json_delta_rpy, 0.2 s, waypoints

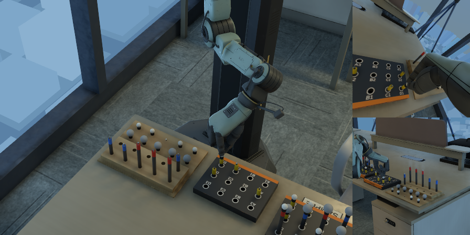R 362 376 93, 8 -1 -100, 96 -25 8, 0, tips 16 50 148, 23 62 150, 8 52 84, -13 49 74. Camera 1146 1079 1204, -47 -56 -68, -76 64 0

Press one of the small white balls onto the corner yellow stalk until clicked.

{"arm": {"position": {"x": 0.7, "y": -0.7, "z": 2.9}, "rotation": {"roll": -0.4, "pitch": 0.4, "yaw": 0.0}, "thumb": {"thumb_x": 4.0, "thumb_y": 6.0, "thumb_z": -1.0}, "index": {"index_x": 0.6, "index_y": -4.8, "index_z": -1.5}, "middle": {"middle_x": 0.0, "middle_y": 0.0, "middle_z": 1.0}, "ring": {"ring_x": 0.0, "ring_y": 0.0, "ring_z": 2.0}}}
